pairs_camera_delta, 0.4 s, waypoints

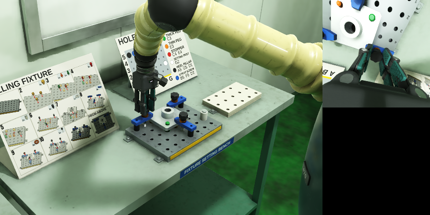R -61 -2 1532, -4 84 53, -68 37 -63, 29. Camera 913, 3 -85 -53

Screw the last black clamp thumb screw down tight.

position x=+2 y=+0 z=-1 rotation rx=+0.7 ry=-22.6 rz=-14.7 grip=+15
